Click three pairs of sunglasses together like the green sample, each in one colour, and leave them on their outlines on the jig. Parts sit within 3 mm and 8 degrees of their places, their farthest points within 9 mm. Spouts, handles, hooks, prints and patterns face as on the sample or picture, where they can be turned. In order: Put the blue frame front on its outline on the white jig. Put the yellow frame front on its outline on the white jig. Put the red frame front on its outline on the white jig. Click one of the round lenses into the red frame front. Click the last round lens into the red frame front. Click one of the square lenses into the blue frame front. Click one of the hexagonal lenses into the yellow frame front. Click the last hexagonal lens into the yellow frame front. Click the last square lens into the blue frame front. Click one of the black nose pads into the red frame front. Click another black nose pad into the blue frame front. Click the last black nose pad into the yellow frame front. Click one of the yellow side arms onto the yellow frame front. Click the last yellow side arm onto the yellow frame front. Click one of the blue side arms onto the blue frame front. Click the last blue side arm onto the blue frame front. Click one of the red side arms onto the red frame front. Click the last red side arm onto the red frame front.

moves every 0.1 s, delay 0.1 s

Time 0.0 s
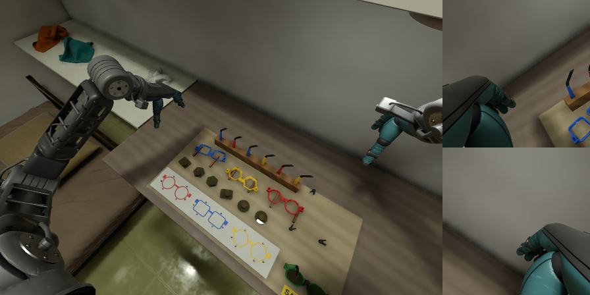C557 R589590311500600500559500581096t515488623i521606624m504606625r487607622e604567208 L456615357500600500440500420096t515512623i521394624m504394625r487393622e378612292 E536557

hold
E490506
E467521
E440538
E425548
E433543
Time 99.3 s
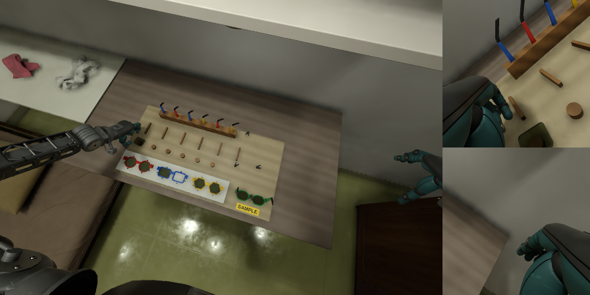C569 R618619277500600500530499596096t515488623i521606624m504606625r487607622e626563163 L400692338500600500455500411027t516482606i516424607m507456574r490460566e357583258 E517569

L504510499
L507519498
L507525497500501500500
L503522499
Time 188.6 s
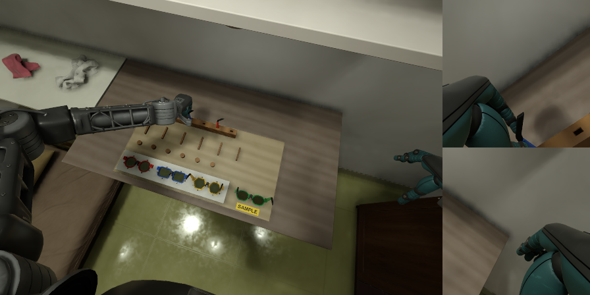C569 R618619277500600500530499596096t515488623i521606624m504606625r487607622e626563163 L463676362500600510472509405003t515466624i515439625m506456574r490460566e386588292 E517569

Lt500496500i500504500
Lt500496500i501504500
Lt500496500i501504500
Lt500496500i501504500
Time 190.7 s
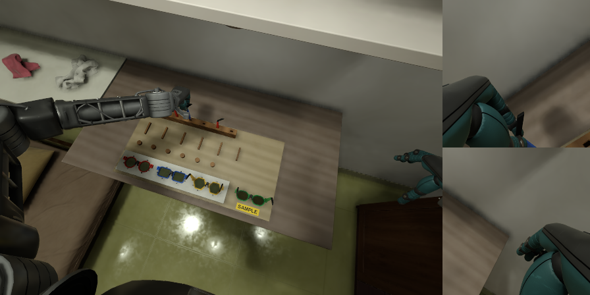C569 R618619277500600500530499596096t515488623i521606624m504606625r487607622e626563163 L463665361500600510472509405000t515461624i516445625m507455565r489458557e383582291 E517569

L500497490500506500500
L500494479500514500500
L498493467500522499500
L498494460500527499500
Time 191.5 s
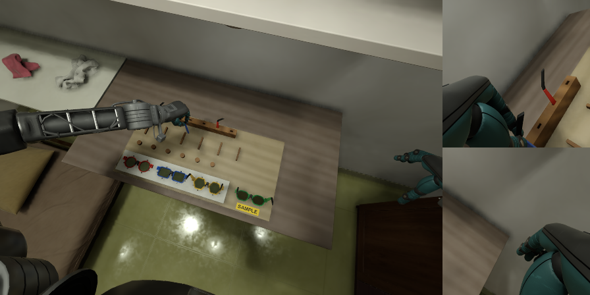C569 R618619277500600501530499596096t515488623i521606624m504606625r487607622e626563163 L462661336507599508423511437000t515461624i516445625m507455565r489458557e368575279 E517569

L500501458499529500500e493482494
L499501463499526499500e495484496
L499503465499524499500e495494494
L499503464500524500500e494503491
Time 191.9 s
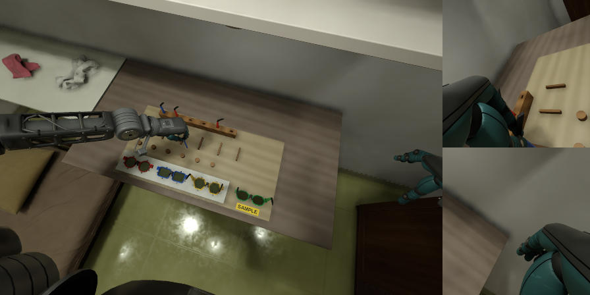C569 R618619277500600501530499596096t515488623i521606624m504606625r487607622e626563163 L462661322510599505407511465000t515461624i516445625m507455565r489458557e366570277 E517569

L500504462500526500500
L500506460499528500500
L500508459499529499500
L500509462499527499500
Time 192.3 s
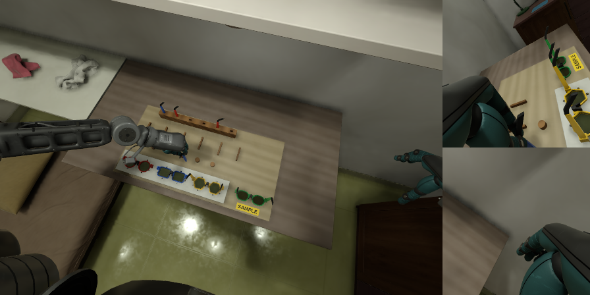C569 R618619277500600500530499596096t515488623i521606624m504606625r487607622e626563163 L462663307511599501401511499000t515461624i516445625m507455565r489458557e364571274 E517569

L500510469500523499500
L500508481500515500500
L500504492500507500500
hold
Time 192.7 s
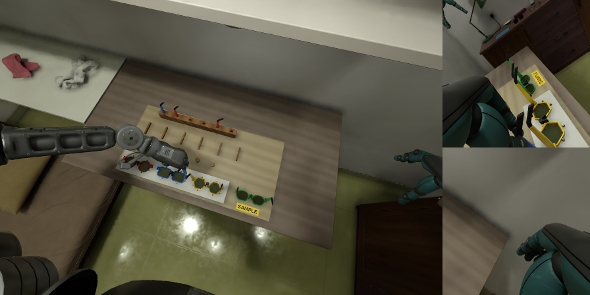C569 R618619277500600500530499596096t515488623i521606624m504606625r487607622e626563163 L462666295512599497404512526000t515461624i516445625m507455565r489458557e365574275 E517569

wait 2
L499501499
L498503498
L498504497500500501500
L498504498
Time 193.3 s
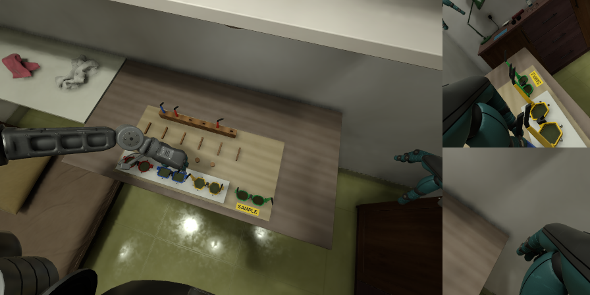C569 R618619277500600500530499596096t515488623i521606624m504606625r487607622e626563163 L461667295512599497404512527000t515461624i516445625m507455565r489458557e365574275 E517569

L499504498
L498504498
L499504498
L499504499
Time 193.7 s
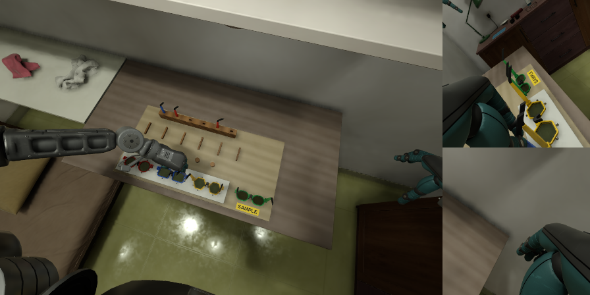C569 R618619277500600500530499596096t515488623i521606624m504606625r487607622e626563163 L461669294511599497404512527000t515461624i516445625m507455565r489458557e365574275 E517569

L500505500
L500505500
L500505500
L499504500
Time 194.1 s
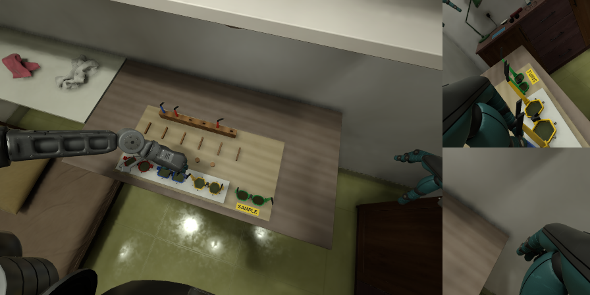C569 R618619277500600500530499596096t515488623i521606624m504606625r487607622e626563163 L461670294511599497404512526000t515461624i516445625m507455565r489458557e365575275 E517569

L499504500
L500504500
L500504500
L500503500
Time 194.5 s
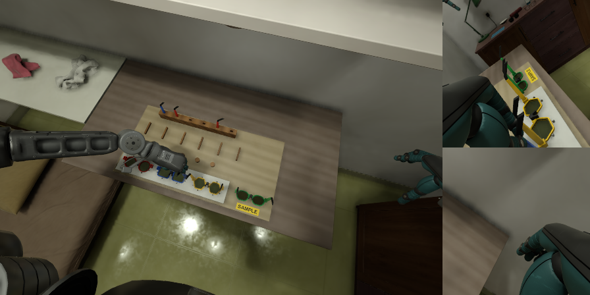C569 R618619277500600500530499596096t515488623i521606624m504606625r487607622e626563163 L460672294511599497404512527000t515461624i516445625m507455565r489458557e366576276 E517569

hold
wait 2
Lt500495499i501506498
Lt500498500i500502500
Lt500501500i500499500
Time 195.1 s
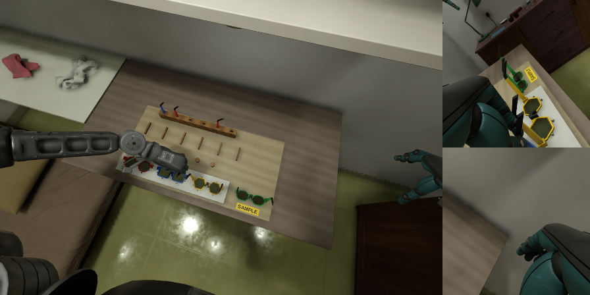C569 R618619277500600500530499596096t515488623i521606624m504606625r487607622e626563163 L460673294511599497404512527000t515461624i516445625m507455565r489458557e366576276 E517569

Lt500503500i499497500
Lt500505500i499495500
Lt500508500i499492500m500500502r500501504
Lt500505500i499495500m500503505r500501505
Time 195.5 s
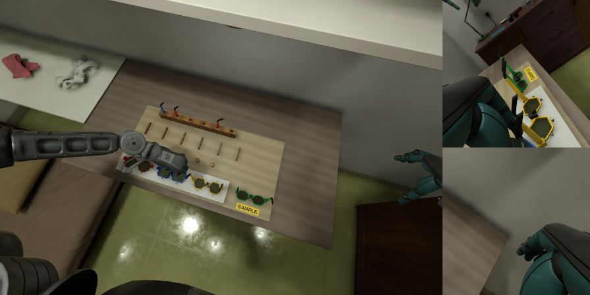C569 R618619277500600500530500596096t515488623i521606624m504606625r487607622e626563163 L460673294511599497404512527002t515465624i516441626m507455565r489458557e366576276 E517569

Lm500501504r500501506
L501498500r501501505
L501488500m500500502
L500477500m500500502r500500502
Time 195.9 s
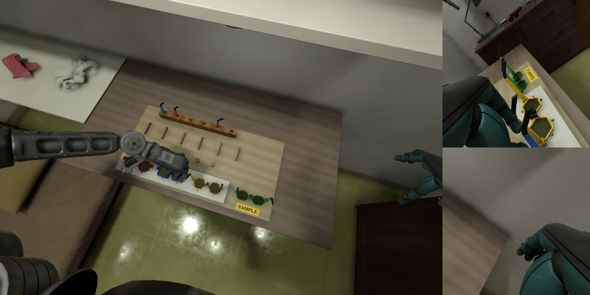C569 R618619277500600500530499596096t515488623i521606624m504606625r487607622e626563163 L461673294511599497404512527007t515469624i515437626m507456569r490460564e366576276 E517569

L500473500500497502500m500500502
L500477499500494505500m500500502
L501484496501490508500m499500502
L500489494501488509500m499500502e497492496
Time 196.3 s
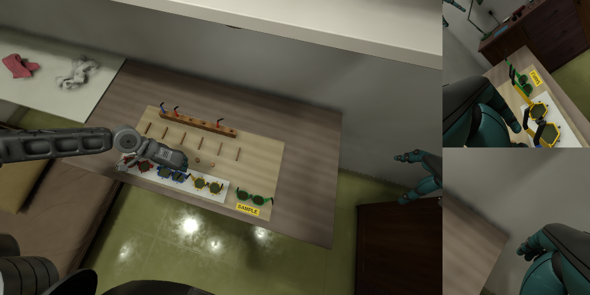C569 R618619277500600501530499596096t515488623i521606624m504606625r487607622e626563163 L461663294507600498403507522007t515469624i515437626m507457572r490460566e363572272 E517569

L500494496501490506500m500500502
hold
hold
hold
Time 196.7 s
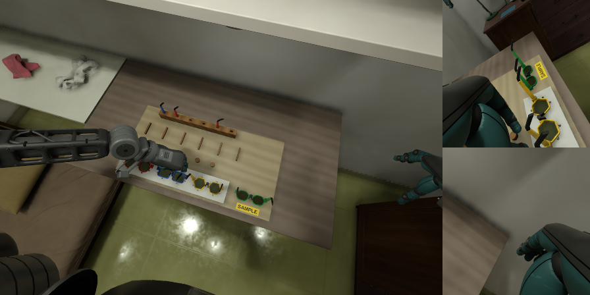C569 R618620277500600501530499596096t515488623i521606624m504606625r487607622e626563163 L460661292500600500401500511007t515469624i515437626m506457574r490460566e362571271 E517569

L499501495t500495500i501506500
L498502490
L497502486t500495500i501506500
L497502487t500496500i500506500
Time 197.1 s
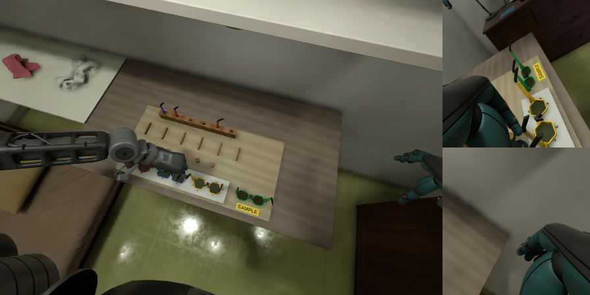C569 R618620277500600500530500596096t515488623i521606624m504606625r487607622e626563163 L460662289500600500401500511000t515464624i516443626m507457574r490460566e361571269 E517569

L497502488t500496500i500506500
L497502489t500496500i501505499
L498503492t500495500
L499504496t500497499i500503499
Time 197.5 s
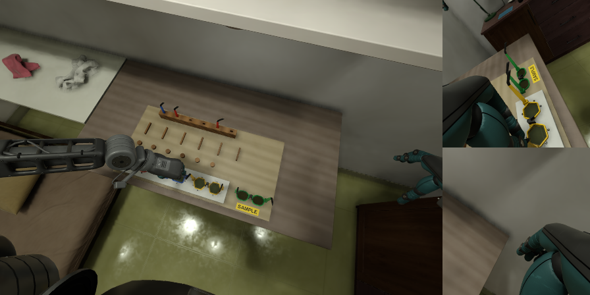C569 R618620277500600500530500596096t515488623i521606624m504606625r487607622e626563163 L458663285500600500401500511000t515461625i517450625m507457574r490460566e360572267 E517569

L500505500t500496499m500500499r500500499
L500505501i500501500
L500503502t500495499i500502500
L500502504t501490497i502510497m500500498r500500498
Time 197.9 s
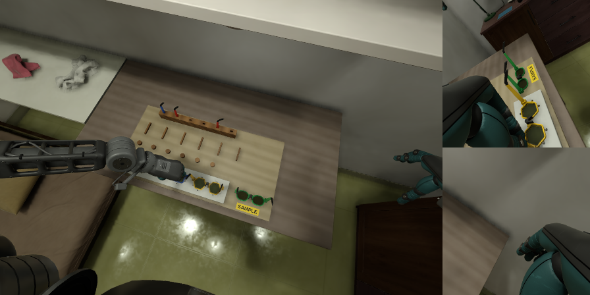C569 R618620277500600500530499596096t515488623i521606624m504606625r487607622e626563163 L459664285500600500401500511000t515461625i517450625m507457573r490460565e360572267 E517569

L501502507m500500497r500500497
L501502508
L501502507m500500498r500499498
L501503507m500499498
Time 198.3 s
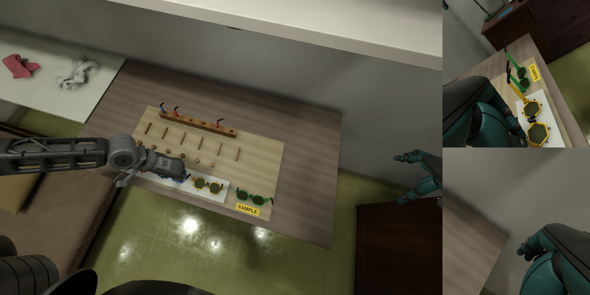C569 R618620277500600501530499596096t515488623i521606624m504606625r487607622e626563163 L459664287500600500401500511000t515461625i518451625m507457570r490459562e361572269 E517569

L501504505r500499499
L500505503r500500499
L499507501
L498508500
L498508501500501501500
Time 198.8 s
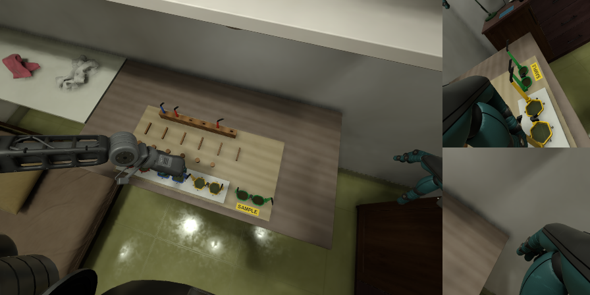C569 R618620277500600501530499596096t515488623i521606624m504606625r487607622e626563163 L460664289500600500401500511000t515461625i518453624m507456569r490459561e361572270 E517569

hold
hold
hold
L499505500t500490497i500505498
L500502500t500494498i499499500m500501502r500500502
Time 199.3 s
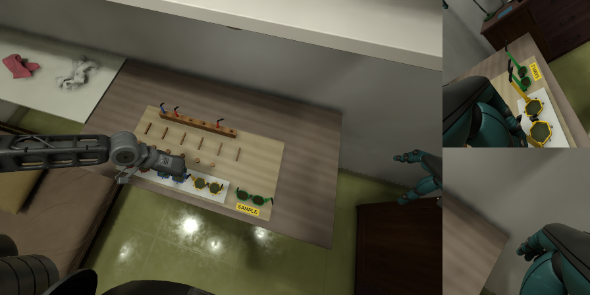C569 R618620277500600500530499596096t515488623i521606624m504606625r487607622e626563163 L459664289500600500401500512000t515462625i518453624m507456569r490459561e362572270 E517569

L500501500t500502499i498490501m500501505r500501505
Lt500505499i498488501m500500505r500501505
Lt500506500i498487501
hold
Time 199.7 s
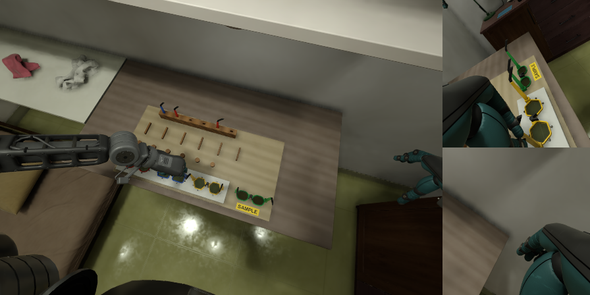C569 R618620277500600500530499596096t515488623i521606624m504606625r487607622e626563163 L459664289499600500401500512002t514466624i516441625m507456574r490460566e362572270 E517569

Li500498500
L500499501t501503500i500498500
L500490502500498500500
L498482506500496499500t500502500
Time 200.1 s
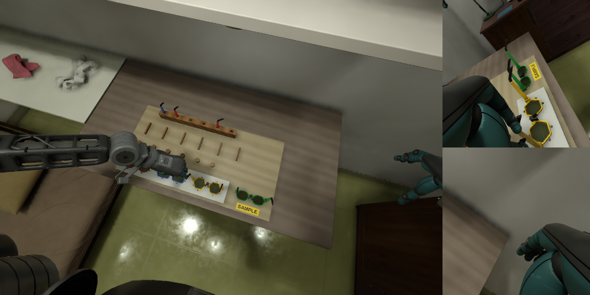C569 R618619277500600501530499596096t515488623i521606624m504606625r487607622e626563163 L459663289500600500401500511008t515469624i515437625m507456574r490460566e361572269 E517569

L493482520500489499500
L487488535500483499500
L483493549501477499500
L480497554501474498500
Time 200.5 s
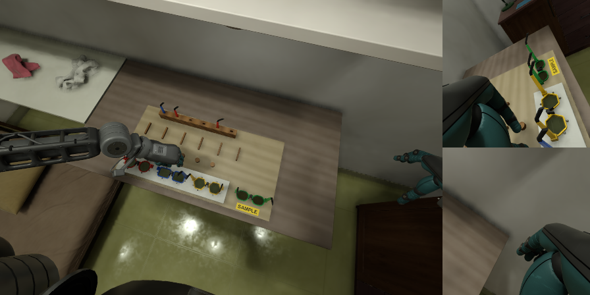C569 R618620277500600501530499596096t515488623i521606624m504606625r487607622e626563163 L455657301501600500400501490008t515470624i515437626m507456574r490460566e358571265 E517569

L479500556501473498500
L479502556501473499500
L480503557502473499500
L480503557502473499500
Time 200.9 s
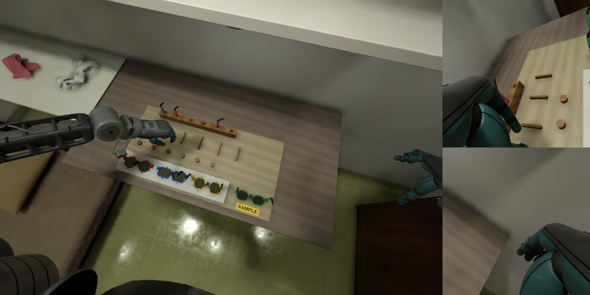C569 R618620277500600501530499596096t515488623i521606624m504606625r487607622e626563163 L447658323502600502411503454008t515470624i515437626m507456574r490460566e359570265 E517569

L480504556502473499500
L480505556502472499500
L480506556502472499500
L480507556503473500500
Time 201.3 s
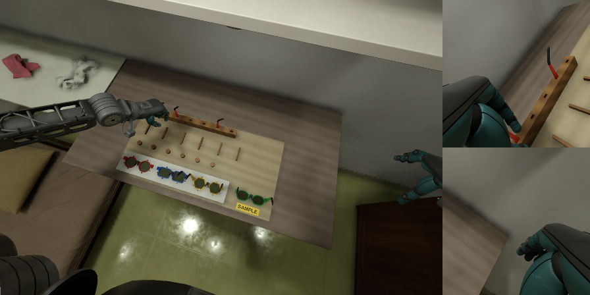C569 R618620277500600500530499596096t515488623i521606624m504606625r487607622e626563163 L440659343503600504431505428008t515470624i515437626m507456574r490460566e361571270 E517569

L481509555503473500500e517504524
L482510552503474500500e518506523
L485509544502478500500
L488508533501483501500
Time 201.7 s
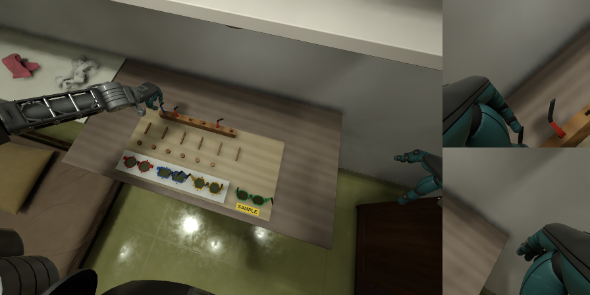C569 R618619277500600501530499596096t515488623i521606624m504606625r487607622e626563163 L432663367501600508464508407008t515470624i515437626m507456574r490460566e369574280 E517569

L494506518501491501500
hold
L499501500
hold
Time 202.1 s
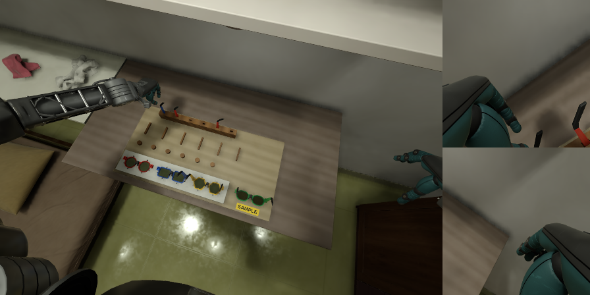C569 R618620277500600500530500596096t515488623i521606624m504606625r487607622e626563163 L430665371499600509471508405008t515470624i515437626m507456574r490460566e371576283 E517569

hold
L500507500500499500500
L500515501
L500522500
L501523500
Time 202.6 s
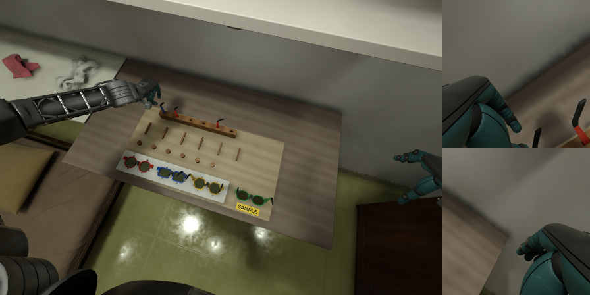C569 R618620277500600500530499596096t515488623i521606624m504606625r487607622e626563163 L430667372499600509472508404008t515470624i515437626m507456574r490460566e372577283 E517569

L500522500
L501517500
L500509500
hold
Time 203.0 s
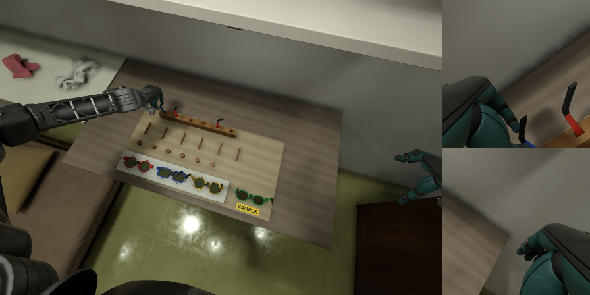C569 R618620277500600500530499596096t515488623i521606624m504606625r487607622e626563163 L430675372499600509472508404008t515470624i515437626m507456574r490460566e375581285 E517569

hold
L500500500t500494500i500505500
hold
Lt500494500i501506500
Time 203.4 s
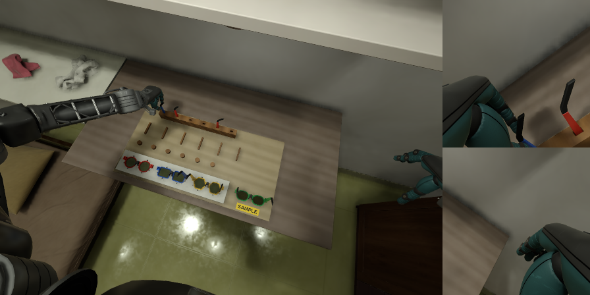C569 R618620277500600500530499596096t515488623i521606624m504606625r487607622e626563163 L430676372499600509472508404003t515466625i516440626m507456574r490460566e375581285 E517569

Lt500495500i501506500
Lt500495500i501506500
Lt500495500i501506500
Lt500497499i500504499
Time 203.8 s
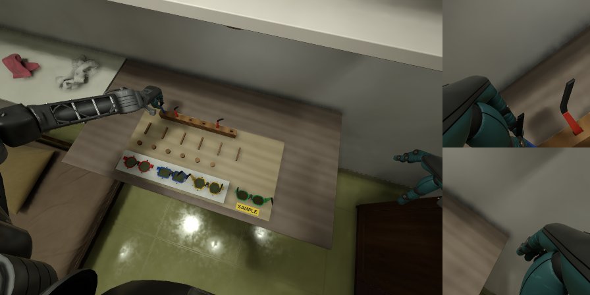C569 R618620277500600500530499596096t515488623i521606624m504606625r487607622e626563163 L430676372499600509472508404000t515462625i516445626m507456574r490460566e375581285 E517569

Lt501493497i501508497m500500498r500500498
Lt501491497i501507497m500500497r500500497
Lt501491497i501504498m500500497r500500497
L500500500i501503498m500500497r500500497
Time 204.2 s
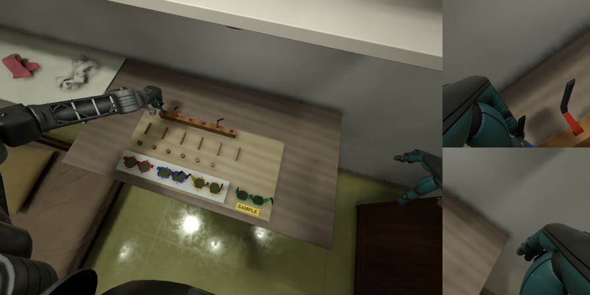C569 R618620277500600500530499596096t515488623i521606624m504606625r487607622e626563163 L430676372499600509472508404000t515463625i517448626m507456571r490460563e375581285 E517569

Li501503498m500500497r500500497
L500497500
L500488500i500503498m500500497r500499497
L500478500
L500472500i500503498m500500497r500499498
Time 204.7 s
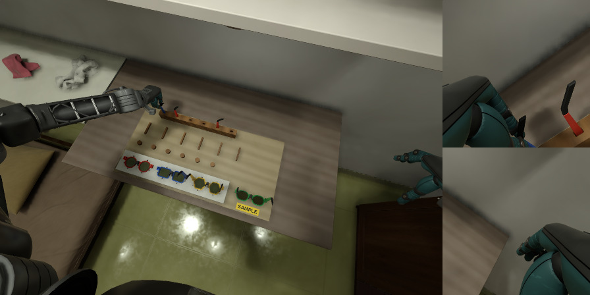C569 R618620277500600500530499596096t515488623i521606624m504606625r487607622e626563163 L430675372499600509472508404000t515463625i517448626m507456568r490460560e374580285 E517569

L500473500e493485496
L500482500e496490498
hold
hold
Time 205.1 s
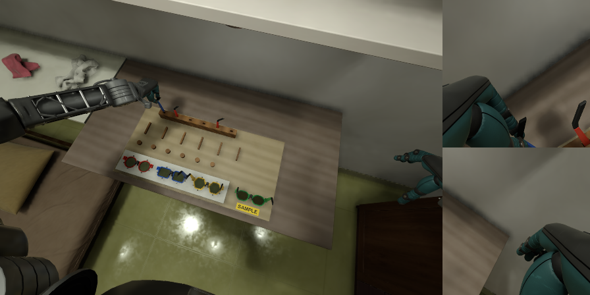C569 R618619277500600500530500596096t515488623i521606624m504606625r487607622e626563163 L430664372499600509472509404000t515463625i517449626m507456565r490459558e372575283 E517569

hold
hold
L500497489500508499500
L501494476500516499500
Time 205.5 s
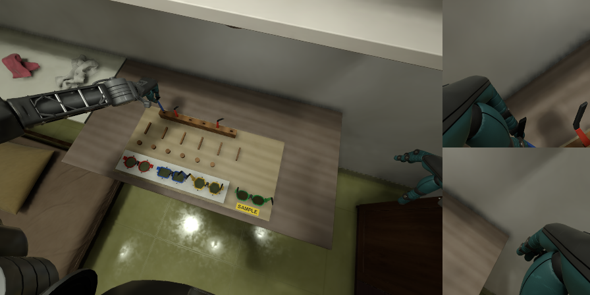C569 R618619277500600501530499596096t515488623i521606624m504606625r487607622e626563163 L430664372499600509472508404000t515463625i517448626m507456565r490459558e371575282 E517569

L499492464500523500500
L500493460499526501500
L500495459499527500500e483489478
L501498460499526500500e486491481
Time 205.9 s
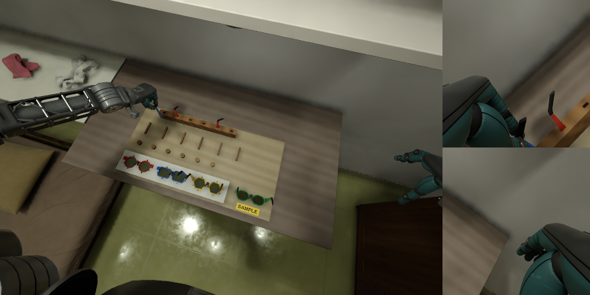C569 R618619277500600501530499596096t515488623i521606624m504606625r487607622e626563163 L430661357502600508443508418000t515463625i517448626m507456565r490459558e363571273 E517569

L501499461499525500500e488497480
L502500459498526501500
L501500455498528501500
L501501452499531500500
